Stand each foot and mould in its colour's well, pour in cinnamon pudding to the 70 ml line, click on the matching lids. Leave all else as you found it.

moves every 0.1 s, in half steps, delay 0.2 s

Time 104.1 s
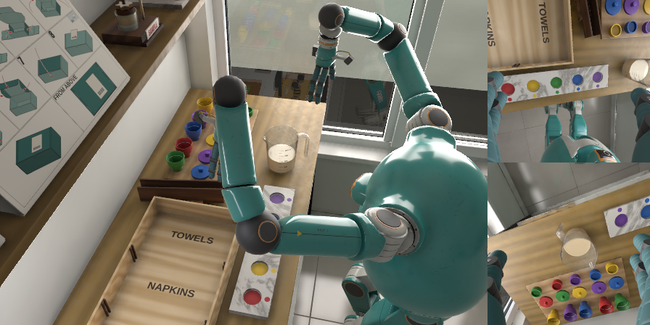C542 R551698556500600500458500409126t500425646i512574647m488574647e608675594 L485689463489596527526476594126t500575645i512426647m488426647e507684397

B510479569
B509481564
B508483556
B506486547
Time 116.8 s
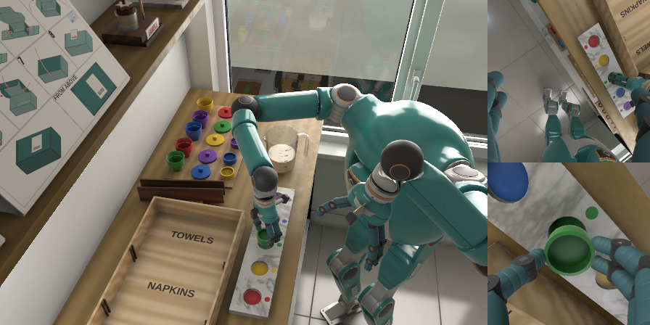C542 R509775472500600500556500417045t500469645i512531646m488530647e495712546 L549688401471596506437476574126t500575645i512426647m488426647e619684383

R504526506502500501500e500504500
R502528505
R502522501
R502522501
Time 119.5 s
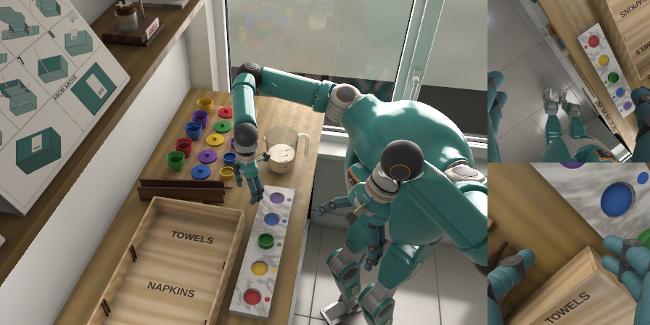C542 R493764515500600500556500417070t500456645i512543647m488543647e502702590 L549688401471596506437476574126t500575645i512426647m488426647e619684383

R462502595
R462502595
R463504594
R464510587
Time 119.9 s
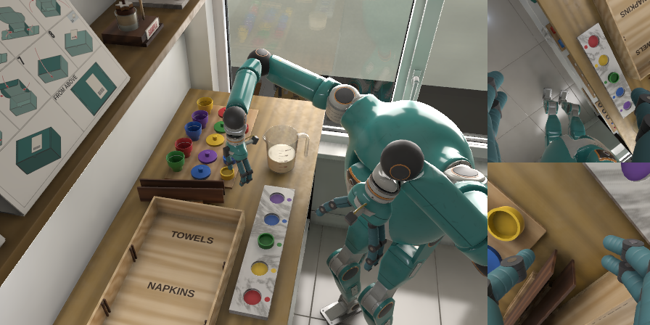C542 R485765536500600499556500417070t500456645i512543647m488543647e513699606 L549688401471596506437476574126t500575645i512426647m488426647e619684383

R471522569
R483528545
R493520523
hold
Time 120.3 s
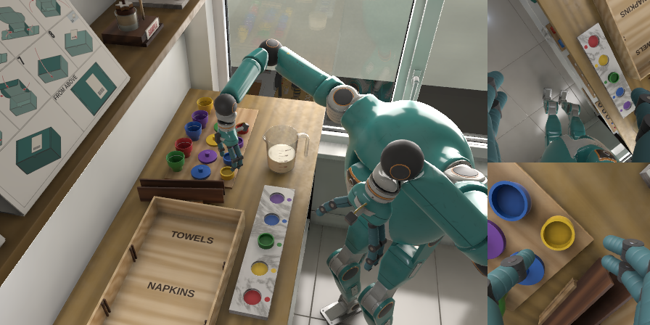C542 R479768551500600499556499417070t500456645i512543647m488543647e520697613 L549688401471596506437476574126t500575645i512426647m488426647e619684383

hold
hold
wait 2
R499500497
hold
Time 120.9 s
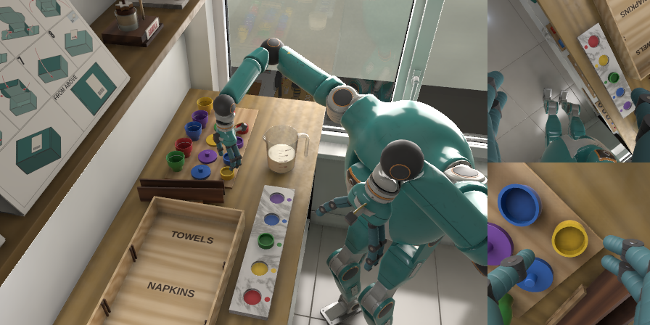C542 R478770552500600500556500417070t500456645i512543647m488543647e520697613 L549688401471596506437476574126t500575645i512426647m488426647e619684383

hold
hold
R497524496t500505500i500495500m500495500
R494548495
R495554497t500505500i500495500e485510486
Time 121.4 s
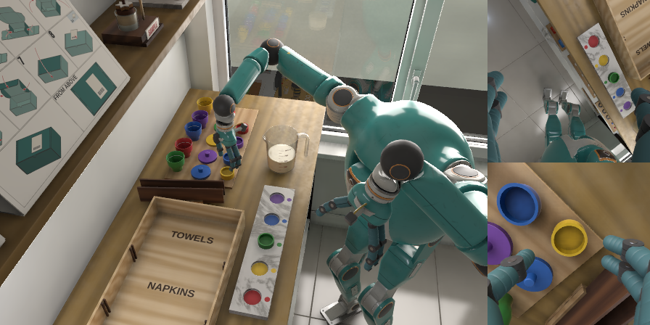C542 R478770552500600500556500417070t500456645i512543647m488543647e519698613 L549688401471596506437476574126t500575645i512426647m488426647e619684383

R498546499t500505500i500495500m500495500
R501530498t500505500i500495500m500495500
R502520501t500505500i500495500m500495500
Rt500505500i500495500m500495500
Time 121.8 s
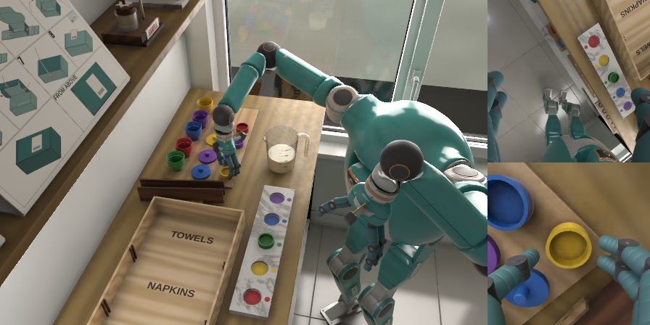C542 R477781551500600500556500417056t500463645i512536647m488536647e517700611 L549688401471596506437476574126t500575645i512426647m488426647e618684383

Rt500505500i500495500m500495500
R500500500t500505500i500495500m500494500
R500498500t500501500i500495500m500494500
R500488500t500503499i500498499m500498499
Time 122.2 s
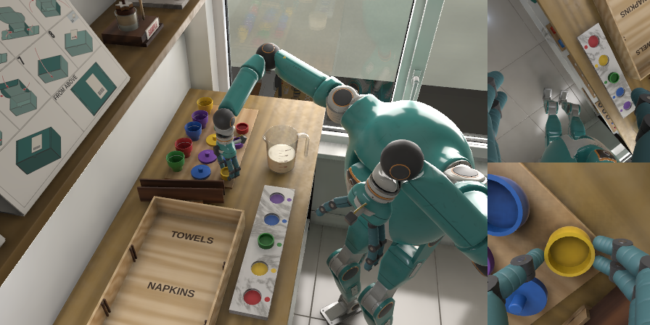C542 R477782551500600500556500417046t500467646i512531647m488531647e517701611 L549688401471596506437476574126t500575645i512426647m488426647e619684383

R498470499t500508498i500496499m500495498
R501444494t500513497i500494498m500493498
R503424486i500492498m500492498
R508420466m500491498
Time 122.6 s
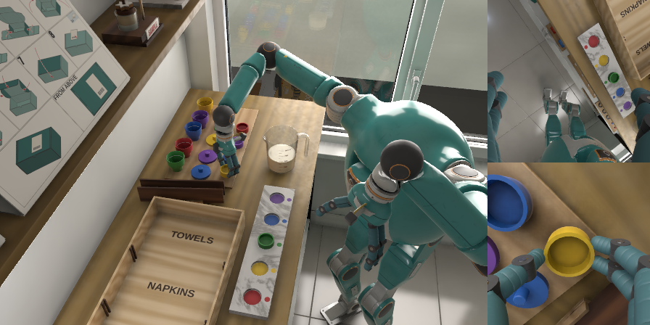C542 R477775551500600500556500417045t500468645i512530646m488530647e518699611 L549688401471596506437476574126t500575645i512426647m488426647e619684383

R512424446
R517444423
R520468409
R524486400
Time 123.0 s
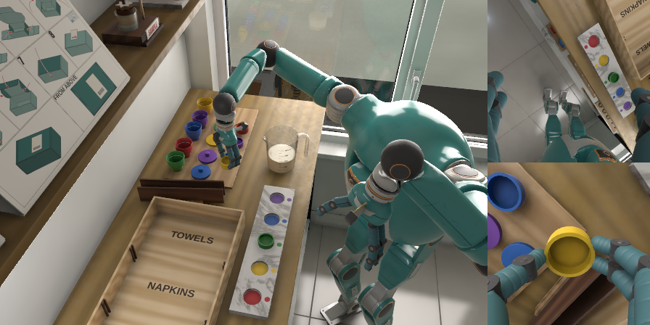C542 R480760540500600500556500417044t500469645i512530646m488530646e514698607 L549688401471596506437476574126t500575645i512426647m488426647e619684383

R524496400e453510426
R524500397e456506419
R524500400e461510415
R524500400e467510416
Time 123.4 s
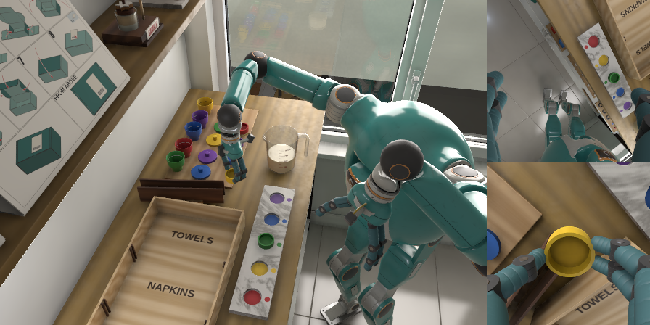C542 R485758517500600500556500417044t500469645i512530646m488530646e503700590 L549689401471596506437477574126t500575645i512426647m488426647e618684383

R524504400e472508409
R523500399498500499500
R524500400
R526502401
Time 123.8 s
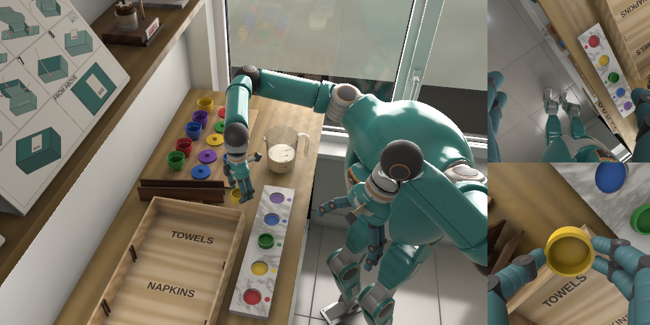C542 R491758492500600500556500417044t500469645i512530646m488530646e497702570 L549688401471596506437476574126t500575645i512426647m488426647e619684383

R525500403
R524500400e506500402
R524502400e512498403
R524508400e518506404
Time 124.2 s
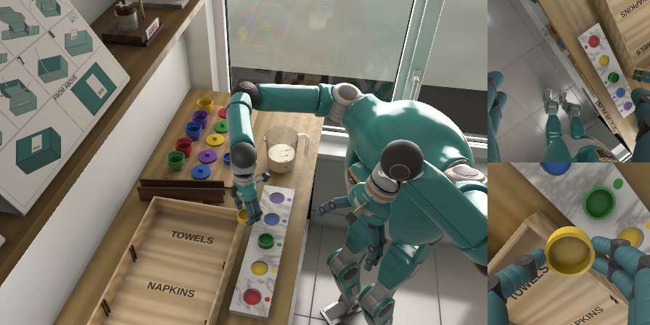C542 R496758473500600500556500417044t500469645i512530646m488530646e496703548 L549689401471596506437477574126t500575645i512426647m488426647e619684383

R522522405e523514408
R518544421
R514564442
R508564466
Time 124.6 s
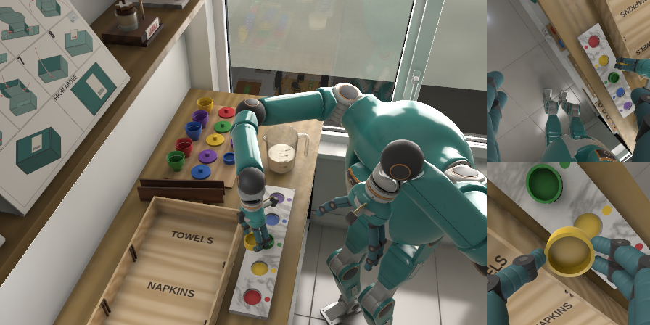C542 R502765451500600501556500417044t500469645i512530646m488530646e501706527 L549689401471596506437476574126t500575645i512426647m488426647e618684383

R505554487
R502528496
R499508502
hold
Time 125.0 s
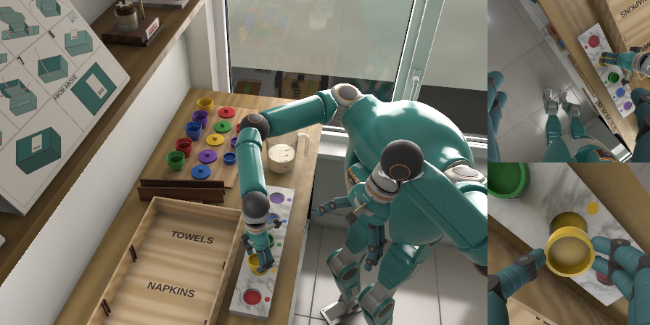C542 R503774448500600500556500417044t500469645i512530646m488530646e502713523 L549688401471596506437476574126t500575645i512426647m488426647e618684383

R500500500
R502502501
R507512504
R512524508502500501500
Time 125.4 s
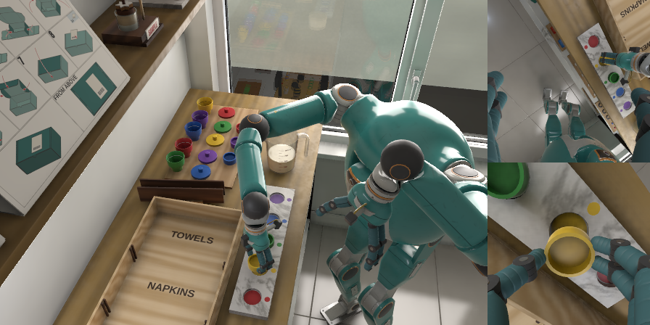C542 R503775448500600500556500417044t500469645i512530646m488530646e502713523 L549688401471596506437476574126t500575645i512426647m488426647e618684383

R510528507
R504526505
R502522501
R500516500
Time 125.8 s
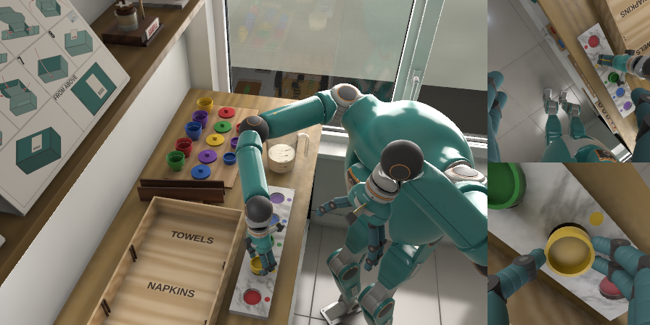C542 R504781449500600501556501417044t500469645i512530646m488530646e502716524 L549688401471596506437476574126t500575645i512426647m488426647e618684383

R500510500
hold
hold
R500500500t500509498i500494499m500494499
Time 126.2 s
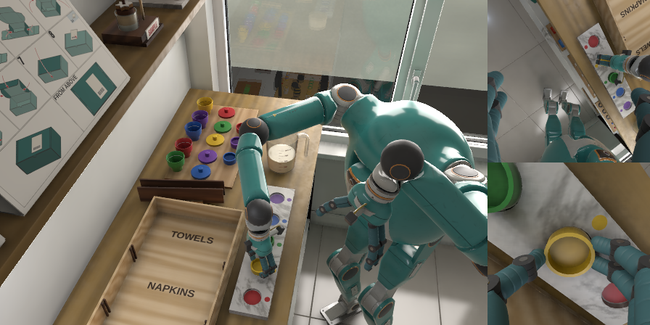C542 R504782449500600501556501417044t500469645i512530646m488530646e502717524 L549688401471596506437476574126t500575645i512426647m488426647e618684383

R500498500t500503500i500498500m500498500
R500496500t500499500i500501500m500501500
R500494500t500498500i500502500m500502500
R500486500t500497500i500503500m500503500
R499472502t500496500i500504500m500504500e499478502
R497444510t500489500i500511500m500511500e496462512
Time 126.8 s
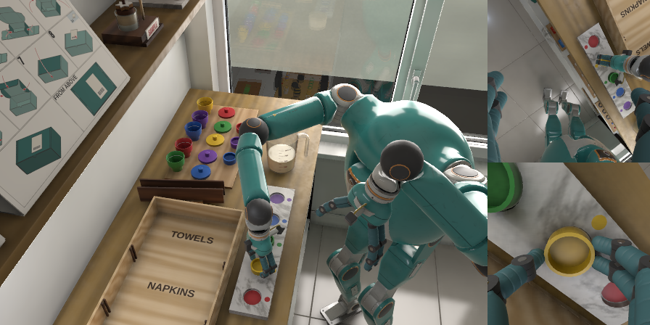C542 R504781449500600501556501417049t500466645i512532646m488532647e502716524 L549688401471596506437476574126t500575645i512426647m488426647e618684383

R493424526e491456527
R490432555e482462556
R484452584e476472582
R480474600e475482597
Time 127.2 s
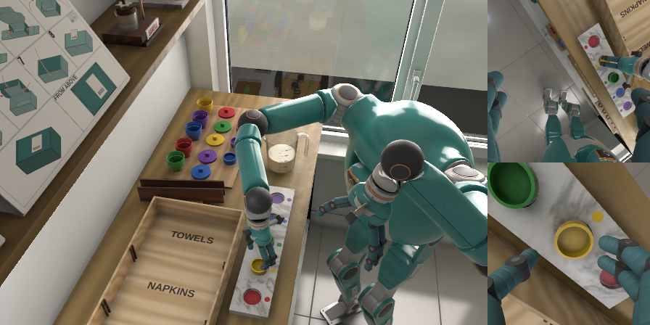C542 R503767456499600501556501417069t500456645i512542646m488542647e500708530 L549688401471596506437476574126t500575645i512426647m488426647e619684383

R480494604e481492603
R478500604e488496602
R478498604e496492604
R480504604e503494603
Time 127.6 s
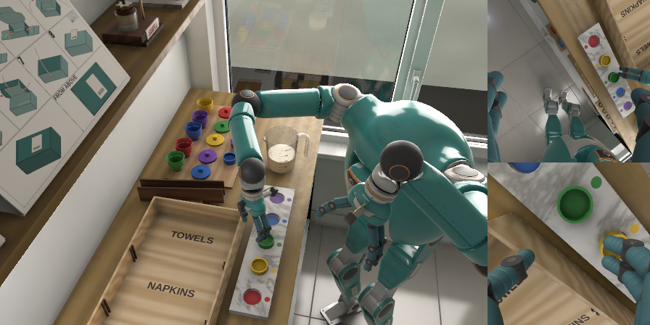C542 R498763478499600500556500417070t500455645i512543646m488543647e495705553 L549688401471595506437476574126t500575645i512426647m488426647e619684383

R479500606
R479500606
R480502604
R480500604
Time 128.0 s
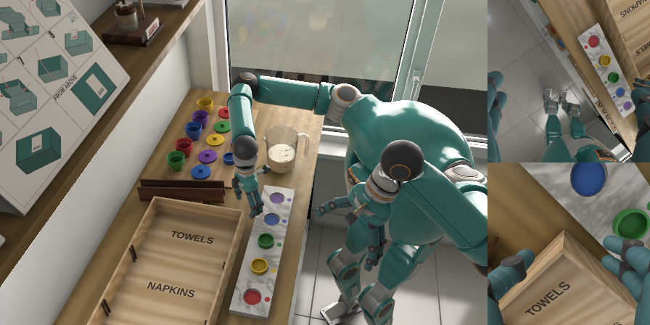C542 R494764502500600500556500417070t500455645i512543646m488543647e498703577 L549688401471596506437476574126t500575645i512426647m488426647e619684383

R478500604
R479500606
R480500604
R480502604
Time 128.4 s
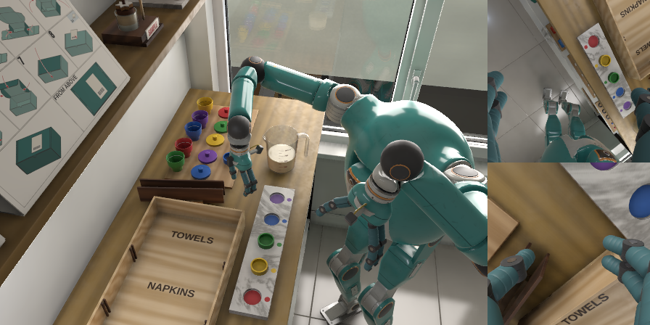C542 R490764522500600500556500417070t500455645i512543646m488543647e507701598 L549688401471596506437476574126t500575645i512426647m488426647e619684383

R479502606
R480500604
R479500606
R477504605
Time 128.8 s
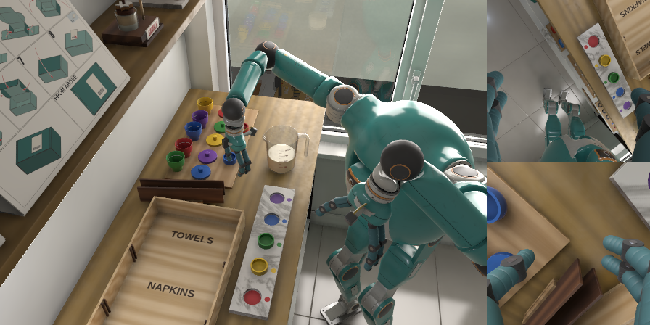C542 R485764546500600500556500417070t500455645i512543646m488543647e521696614 L549688401471596506437476574126t500575645i512426647m488426647e619684383

R480510600
R485522578
R492530550
R494520524
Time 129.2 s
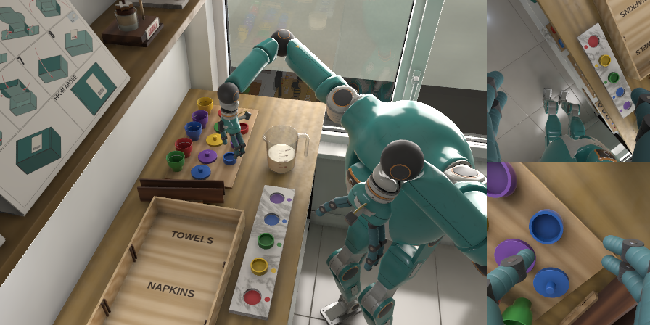C542 R481766568500600500555500417070t500455645i512543646m488543647e532691621 L549688401471596506437476574126t500575645i512426647m488426647e619684383

hold
R500500500
hold
R501504498t500504500i500496500m500496500
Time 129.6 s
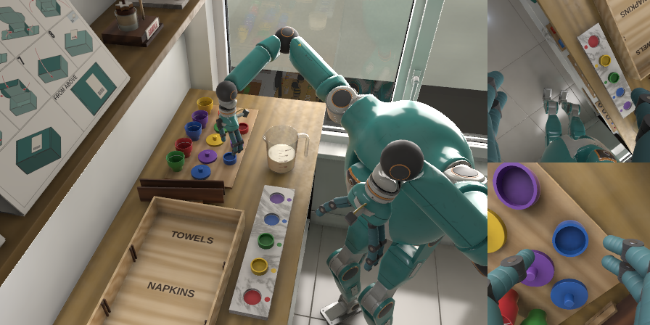C542 R480770572500600500556500417070t500455645i512543646m488543647e533691622 L549688401471596506437476574126t500575645i512426647m488426647e619684383

R498524495t500505500i500495500m500495500
R495546493t500505500i500495500m500495500
R494550495t500505500i500495500m500495500
R496544498t500505500i500495500m500495500
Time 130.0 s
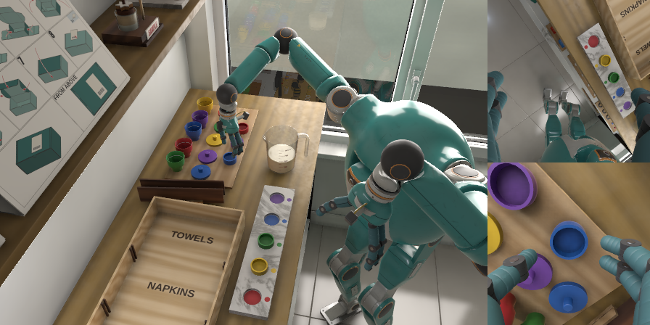C542 R479776571500600500556500417061t500460645i512538646m488538647e531693621 L549688401471596506437476574126t500575645i512426647m488426647e619684383

R500532500t500505500i500495500m500495500
R500520500t500505500i500495500m500495500
R500510500t500505500i500495500m500495500
Rt500505500i500495500m500495500
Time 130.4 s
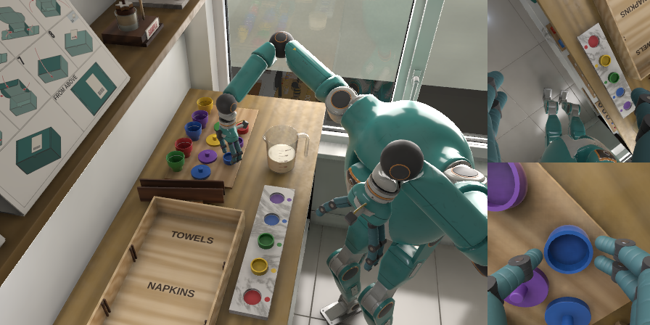C542 R479782571500600500555500417051t500465646i512533646m488534647e528695620 L549688401471596506437476574126t500575645i512426647m488426647e618684383

Rt500502500i500495500m500495500
R500496500t500502500i500499500m500499500
R500486500t500507498i500496499m500496499
R502472496t500512497i500493498m500493498
R511462474t500512497i500492498m500492498
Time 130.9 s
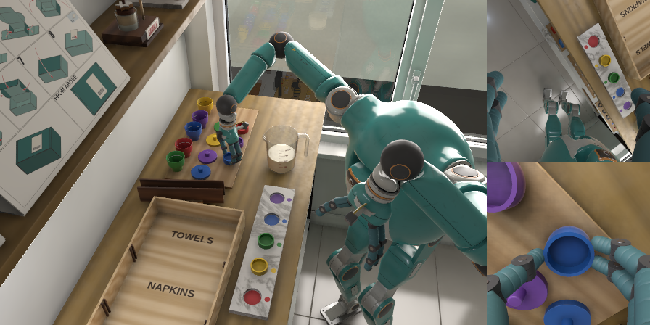C542 R479781571500600500555500417046t500467646i512531647m488531647e529694620 L549688401471596506437476574126t500575645i512426647m488426647e618684383

R523458447i500491498m500491498
R533470423
R540488408
R543498403e453516465
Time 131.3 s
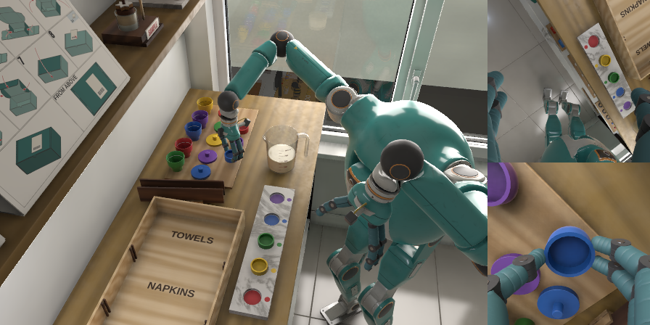C542 R483774563500600500556500417045t500469645i512530646m488530646e527694618 L549688401471596506437476574126t500575645i512426647m488426647e618684383

R543502403
R543500403
R545504404
R543502403498500499500
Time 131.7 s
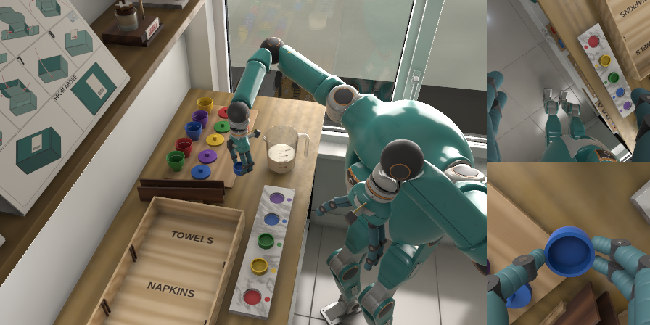C542 R494773540500600501556501417045t500469645i512530646m488530646e516699609 L549689401471596506437476574126t500575645i512426647m488426647e619684383

R545502404e447520428
R545502404e449518415
R542502405e455520409
R541500407e462518404
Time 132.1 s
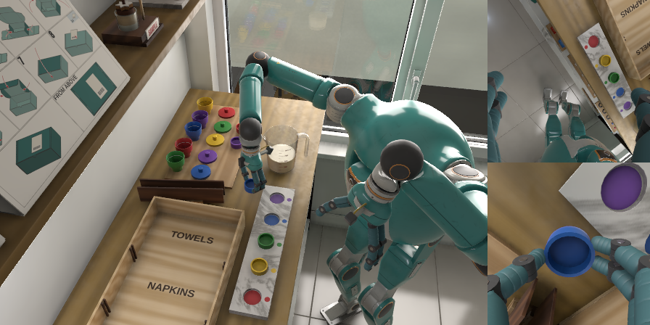C542 R502774521500600500556500417045t500469645i512530646m488530646e503704592 L549689401471596506437477574126t500575645i512426647m488426647e618684383

R542502409498500499500e469516408
R534504425
R524500445
R514500473
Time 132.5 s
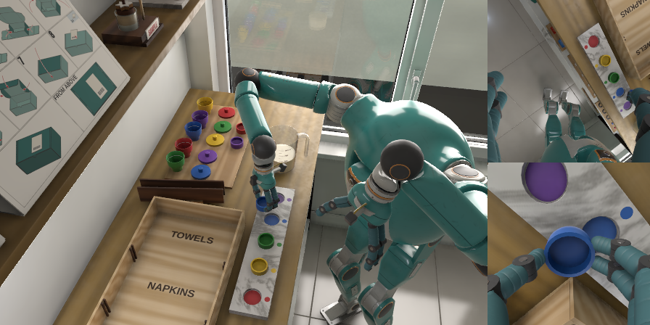C542 R511774501500600500556500417045t500469645i512530646m488530646e496708572 L549689401471596506437477574126t500575645i512426647m488426647e618684383

hold
R500500500
hold
R500504500
